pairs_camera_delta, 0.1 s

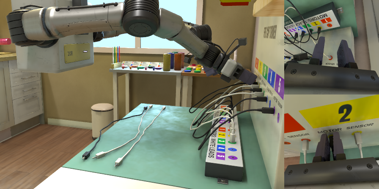R 382 -54 938, 85 51 -15, -29 21 -93, 13. L 296 -94 1112, 28 95 -15, 78 -13 61, 30. Base. Camera 323, 1 -98 -22

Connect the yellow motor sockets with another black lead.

R: position x=+0 y=-1 z=-1 rotation rx=-0.1 ry=+0.2 rz=-0.1 grip=+14 | L: position x=+0 y=+0 z=+0 | base forward=+0 left=+0 turn_left=+0.0
